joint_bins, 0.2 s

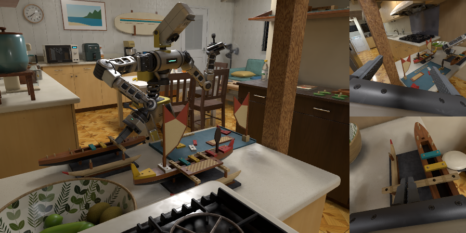R joints 92 87 -124 101 45 -95 -42, 261 -621 856, -29 -72 -63, -93 37 0, 5. L joints 19 39 45 138 -68 84 -27, 311 238 1211, 57 -82 -7, -77 -50 -38, 110. Torso joints 396. Base. Camera 1042 -1322 1276, -54 79 -29, 82 57 0

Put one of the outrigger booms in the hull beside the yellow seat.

127 127 127 127 128 129 129 0 128 128 128 128 128 128 128 255 128 128 128 128
